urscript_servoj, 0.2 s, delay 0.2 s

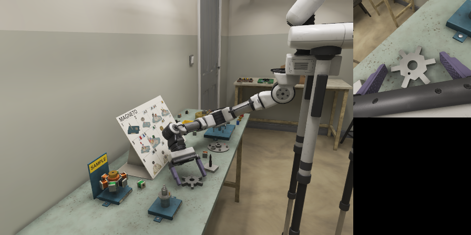R joints 1 61 -75 81 -75 79 -69, 557 470 22, -60 48 -64, 62 78 1, 110. Torso joints 617. Base. Camera 274 1236 551, 38 -87 -31, -92 -39 -4
servoj([0.0206, 1.0636, -1.3079, 1.4170, -1.3147, 1.3761, -1.2059])
rq_move(0)
set_torso([0.617])
set_base([0.000, 0.000, 0.0000])

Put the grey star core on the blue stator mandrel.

servoj([0.0206, 1.0599, -1.3104, 1.4140, -1.3171, 1.3739, -1.2101])
rq_move(93)
